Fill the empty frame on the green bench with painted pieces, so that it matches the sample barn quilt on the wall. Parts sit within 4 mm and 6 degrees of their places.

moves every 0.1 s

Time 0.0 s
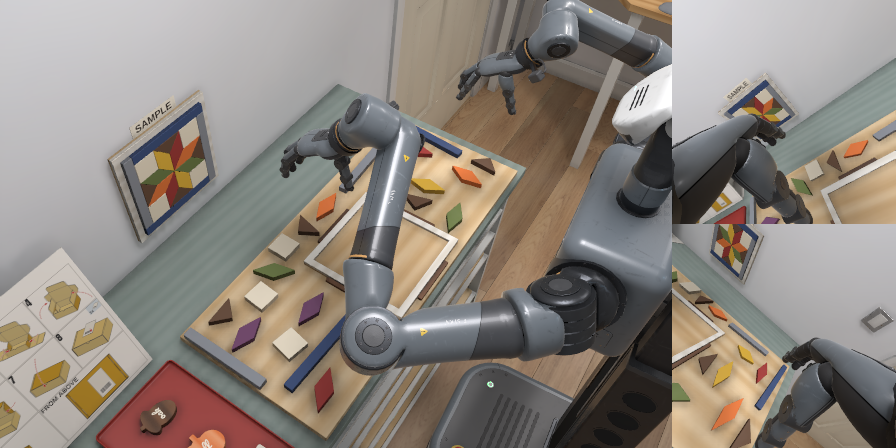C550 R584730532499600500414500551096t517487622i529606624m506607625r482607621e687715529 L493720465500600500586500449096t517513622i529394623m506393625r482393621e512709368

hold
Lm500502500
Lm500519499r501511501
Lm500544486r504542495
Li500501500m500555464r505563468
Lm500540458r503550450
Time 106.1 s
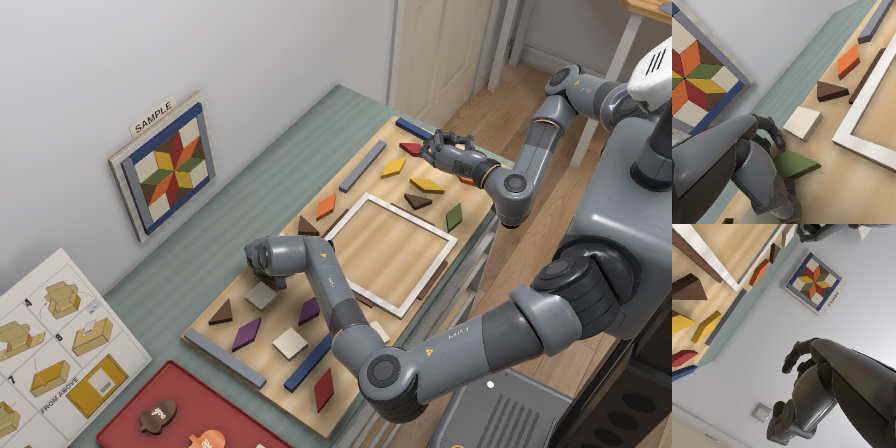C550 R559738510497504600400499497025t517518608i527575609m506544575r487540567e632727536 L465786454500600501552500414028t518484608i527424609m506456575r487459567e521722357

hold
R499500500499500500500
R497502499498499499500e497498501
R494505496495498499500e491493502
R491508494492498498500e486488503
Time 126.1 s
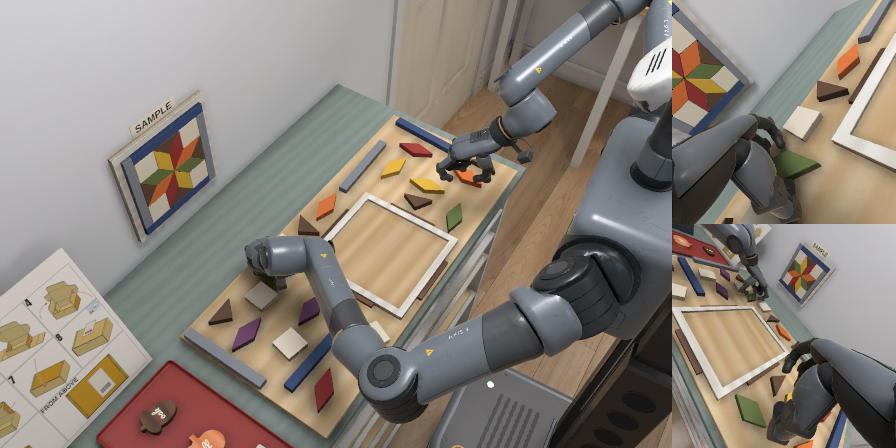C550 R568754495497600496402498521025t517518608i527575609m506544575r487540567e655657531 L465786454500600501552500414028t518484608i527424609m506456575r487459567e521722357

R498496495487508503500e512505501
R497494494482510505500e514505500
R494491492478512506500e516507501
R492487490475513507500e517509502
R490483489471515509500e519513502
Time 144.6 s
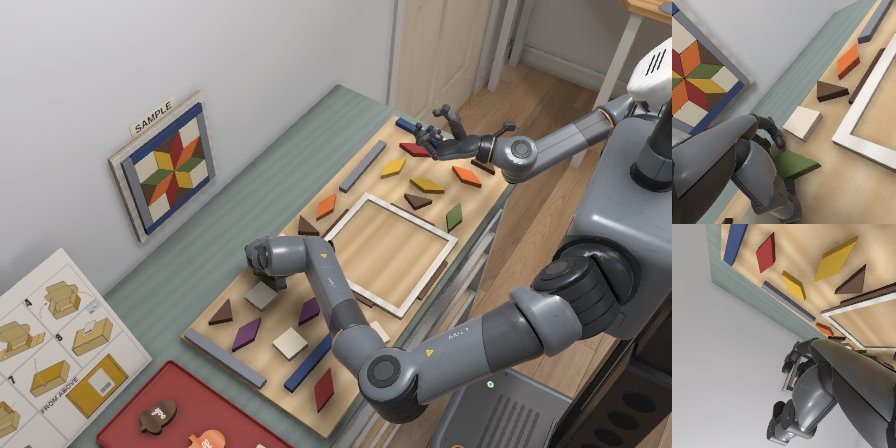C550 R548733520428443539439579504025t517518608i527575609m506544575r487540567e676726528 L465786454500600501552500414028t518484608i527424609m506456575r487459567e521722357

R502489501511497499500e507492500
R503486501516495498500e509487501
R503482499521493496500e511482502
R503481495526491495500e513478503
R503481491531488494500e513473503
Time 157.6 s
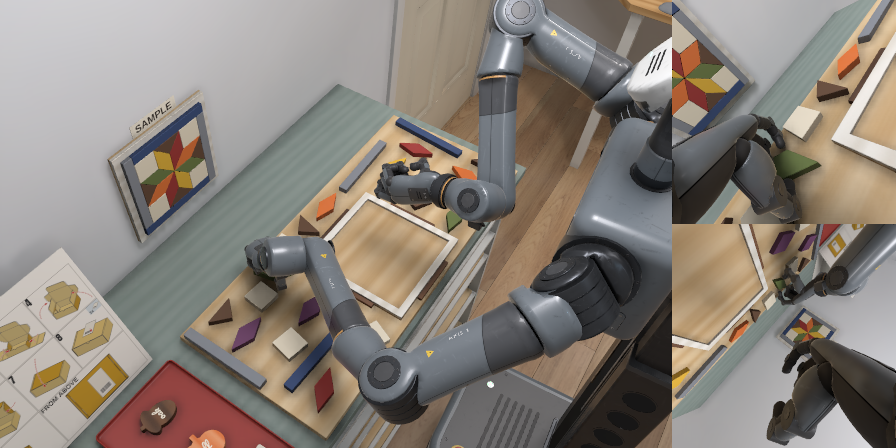C550 R529729480484522596406526478025t517518608i527575609m506544575r487540567e582666511 L465786454500600501552501414028t518484608i527424609m506456575r487459567e521722357

R470453521489497505500e532526549
R475450535493499507500e535524543
R482451543498501508500e535520536
R489456546501502508500e533519529
R494463542503502507500e529513522
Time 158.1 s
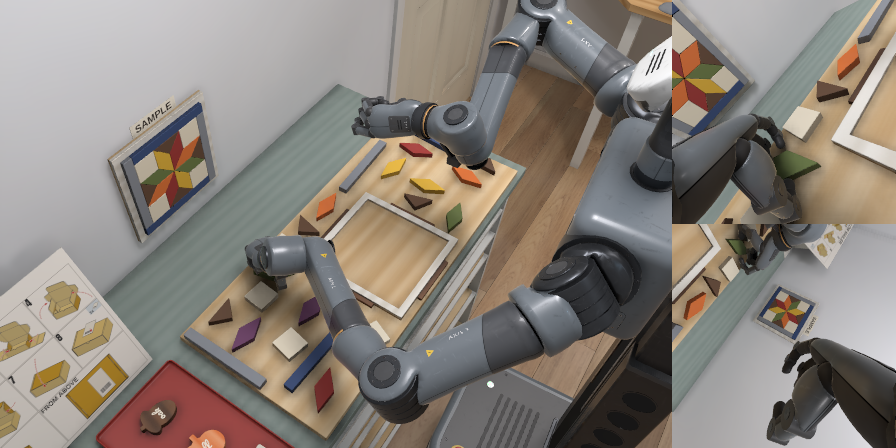C550 R519705500481528594403513477025t517518608i527575609m506544575r487540567e600677532 L465786455500600501552500414028t518484608i527424609m506456575r487459567e521722357

R498473533503502505500e522509515
R500484520503502503500e513505509
R501493508e505501503
R500498501e500502500
Re500502501
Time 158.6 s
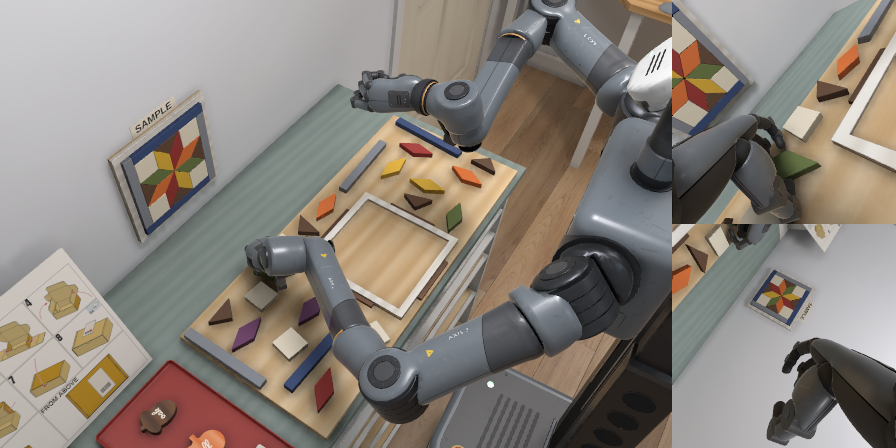C550 R519699507482525595403510479025t517518608i527575609m506544575r487540567e606680537 L465786454500600501552500414028t518484608i527424609m506456575r487459567e521722357

hold
hold
hold
R499499501500499501500
R498497502500498501500e504504503
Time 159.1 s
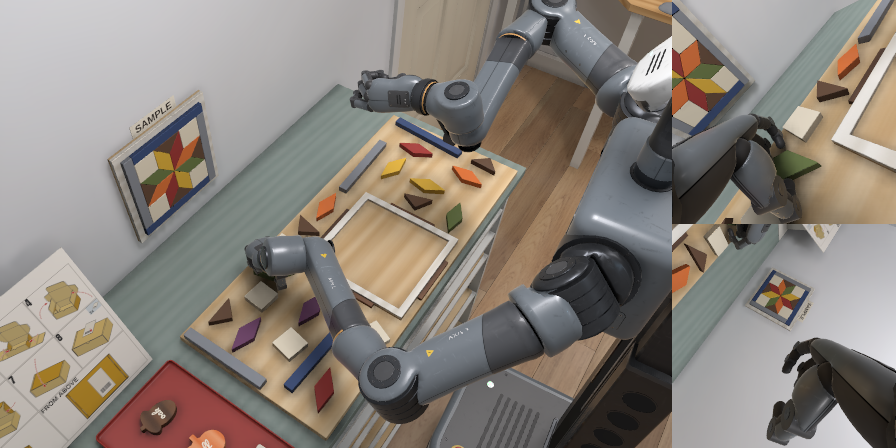C550 R518699507481525595403509478025t517518608i527575609m506544575r487540567e606680537 L465786454500600501552500414028t518484608i527424609m506456575r487459567e521722357

R498495504500497502500e507508505
R498493506501496503500e510510507
R497492508502495503500e512512508
R497489510503494504500e514513507
R498486513504494505500e517516508
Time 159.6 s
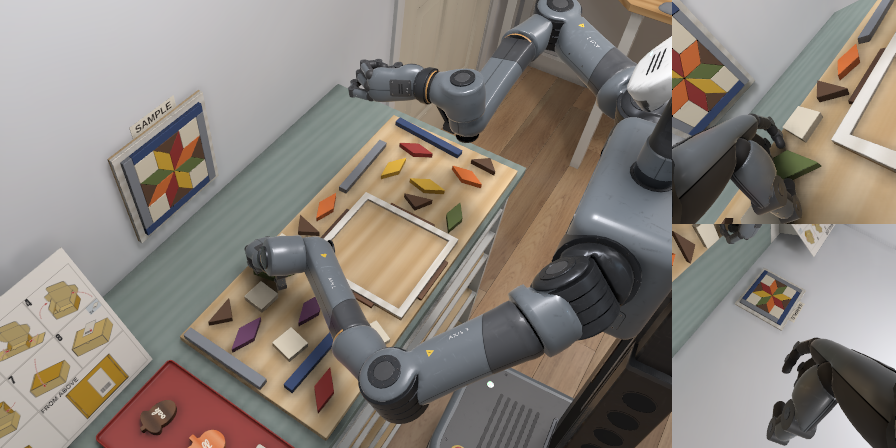C550 R517694511471521594405504470025t517518608i527575609m506544575r487540567e612686540 L465786454500600501552500414028t518484608i527424609m506456575r487459567e521722357

R500483516506494506500e520518509
R502481519509494507500e523516509
R505478521512494507500e527517508 Le500500500
R508475523515495507500e530519507
R512473523518495507500e531517505
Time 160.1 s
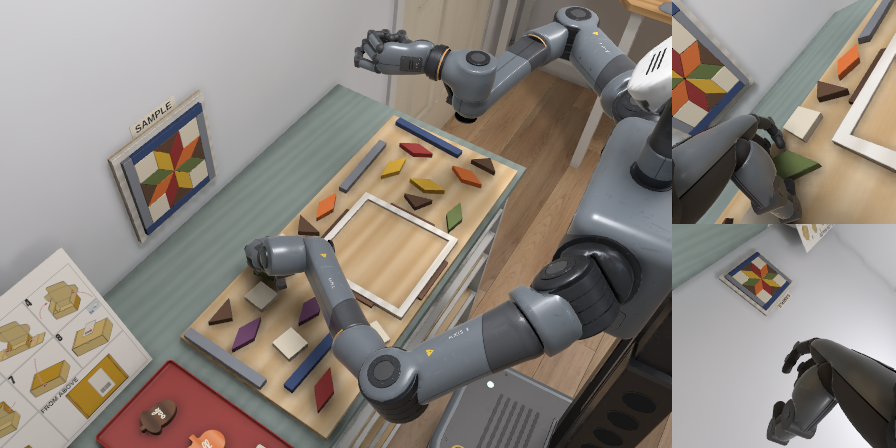C550 R519681522460498592408501460025t517518608i527575609m506544575r487540567e625695544 L465786454500600501552501414028t518484608i527424609m506456575r487459567e521722357

R516472523522496507500e535515504
R519470521526498506500e536513503
R522470518530499504500e538510501
R525471512535500502500e541508499
R527473504539501501500e541503497
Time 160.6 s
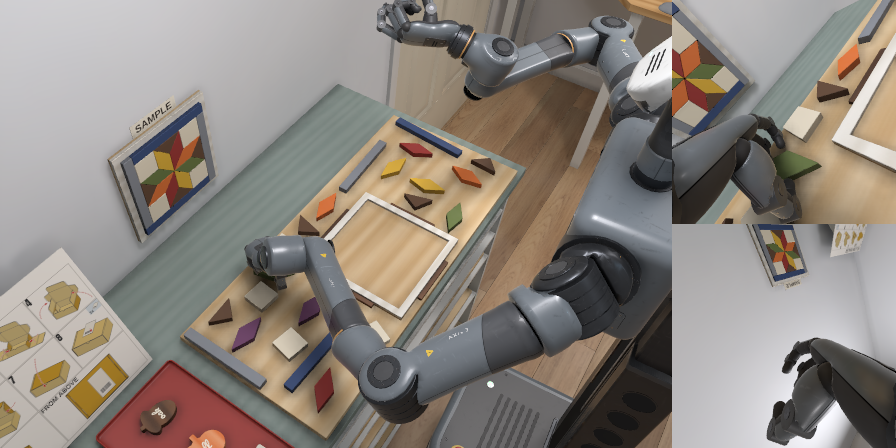C550 R530664531459449575409517462025t517518608i527575609m506544575r487540567e645701545 L465786455500600501552500414028t518484608i527424609m506456575r487459567e521722357

R526477495542502499500e538500495
R523484487545502496500e536496493
R520490478548503493500e535491492
R516499470551503491500e532486492
R511509464554503489500e530483491 Le500503499
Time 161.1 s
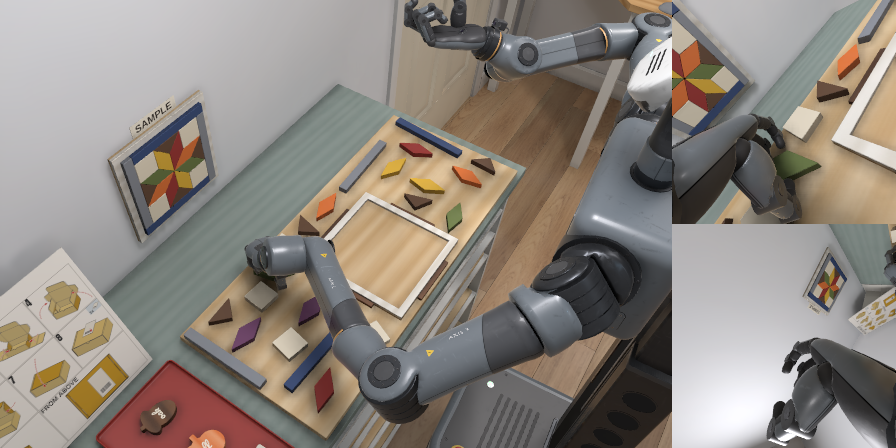C550 R541658518450414512413550497025t517518608i527575609m506544575r487540567e665697541 L465786455500600501551500414028t518484608i527424609m506456575r487459567e521722357

R507521460556502487500e526481491
R505531458557500485500e522477490
R504544458557497484500e516475490
R504554460557495484500e511475492
R506562466556493484500e507476493
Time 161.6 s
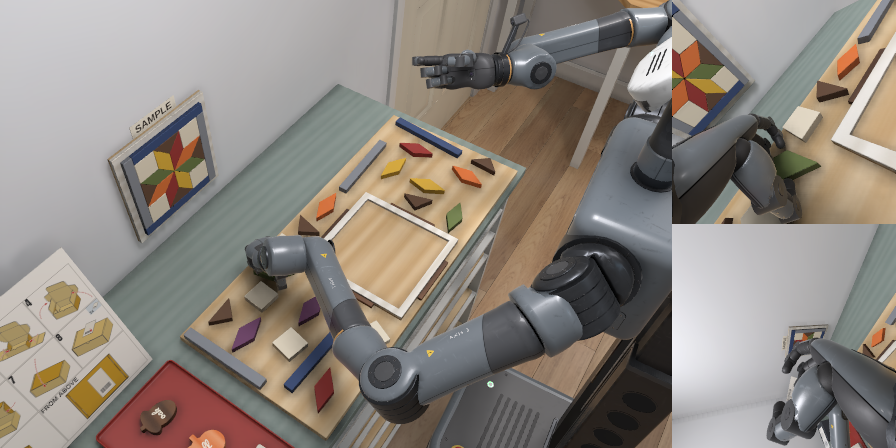C550 R543681493432463437428547551025t517518608i527575609m506544575r487540567e675684536 L465786454500600501552500414028t518484608i527424609m506456575r487459567e521722357

R510567472554491483500e502475493
R513569479552489483500e498476494
R517568484549487484500e494478496
R520564490547485485500e490478496
R521560496544484485500
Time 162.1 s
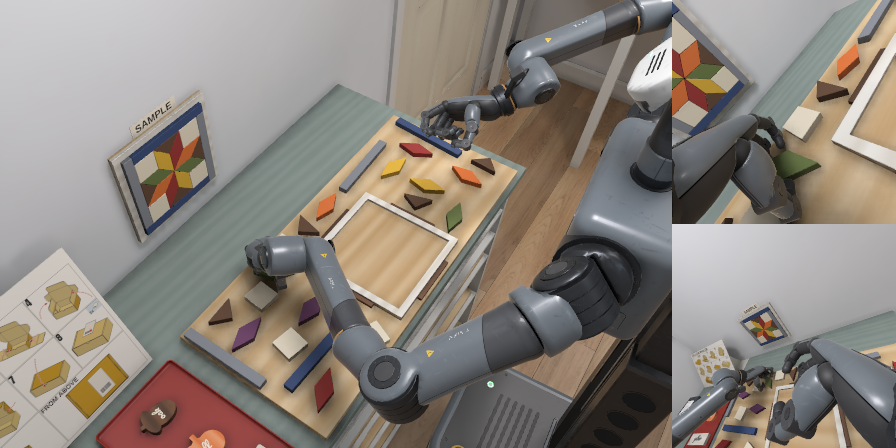C550 R551720484450550429424513563025t517518608i527575609m506544575r487540567e674672533 L465786454500600501552500414028t518484608i527424609m506456575r487459567e521722357

R521554501540483486500
R521546506537483487500e485486500
R520540508534484488500e486490501
R518534509530485490500e484492501
R515527509526485491500e484493501
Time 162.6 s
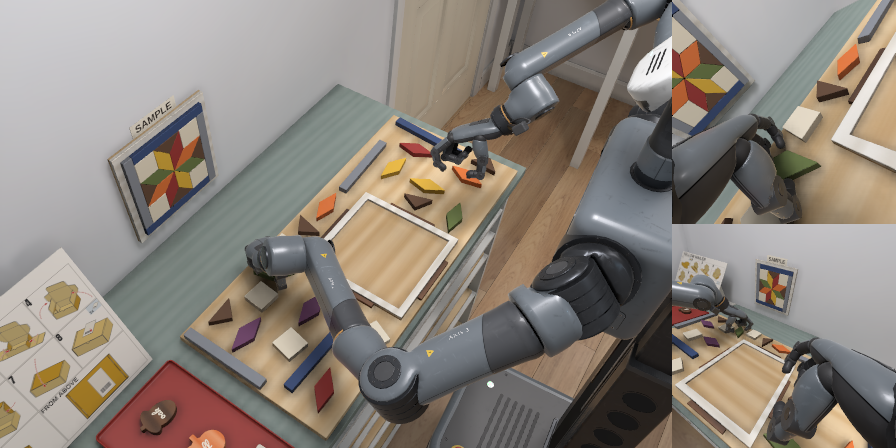C550 R563745489482592466409498541025t517518608i527575609m506544575r487540567e666665533 L465786454500600501552500414028t518484608i527424609m506456575r487459567e521722357

R512522509523486492500e485494501
R510518509520488494500e487497501
R508513507517490495500e489498501
R506510506514492496500e490499501
R504507505511494497500e492500501
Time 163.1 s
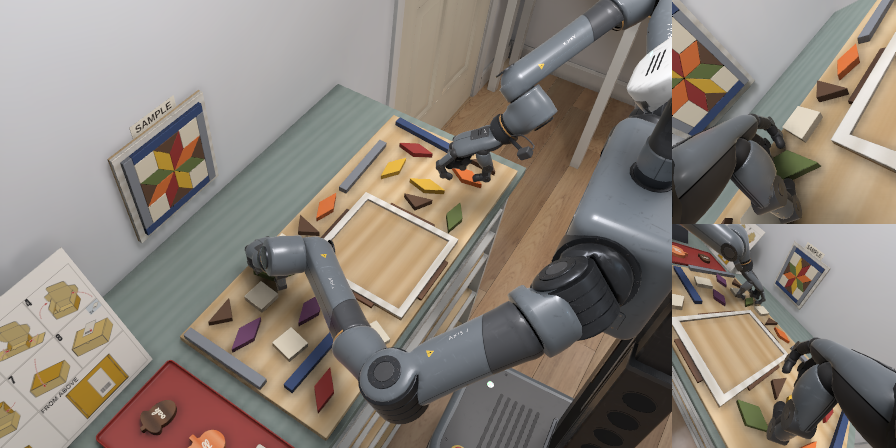C550 R568753495497600496402498522025t517518608i527575609m506544575r487540567e660663534 L465786454500600501552500414028t518484608i527424609m506456575r487459567e521722357

R503505503508495498500
R502503502504497498500
R501501501502499499500
hold
hold
